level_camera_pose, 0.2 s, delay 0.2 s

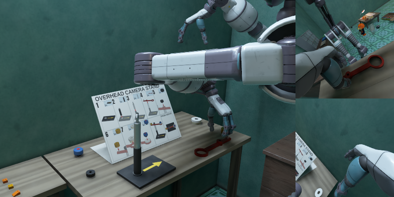R 244 159 1511, 0 100 0, -86 0 51, 119, tips 21 -14 152, 34 130 154, 9 130 155. L 346 552 1225, 0 100 0, -67 0 74, 54, tips 22 -21 153, 34 -95 155, 9 -95 154. Camera 627, 0 31 95, 100 -1 0
R561540628500600500414500551119t500500500i500500500m500500500 L586638556500600500433500574054t500500500i500500500m500500500

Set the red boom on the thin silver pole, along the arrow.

Rm499500500 L587640556500600500433500574054
